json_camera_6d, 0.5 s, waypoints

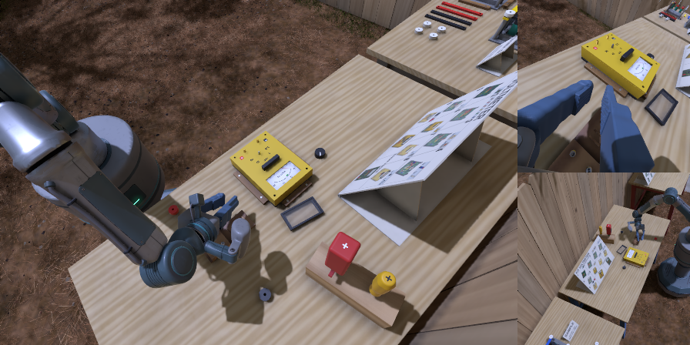R -70 77 710, 37 -36 86, 92 25 -30, 19. Base. Camera 697, -13 -53 -84
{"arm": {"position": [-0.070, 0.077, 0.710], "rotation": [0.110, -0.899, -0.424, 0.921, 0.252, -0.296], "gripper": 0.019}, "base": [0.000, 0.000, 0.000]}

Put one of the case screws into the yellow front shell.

{"arm": {"position": [-0.131, 0.161, 0.690], "rotation": [0.009, -0.580, -0.815, 0.616, 0.645, -0.452], "gripper": 0.014}, "base": [0.000, 0.000, 0.000]}
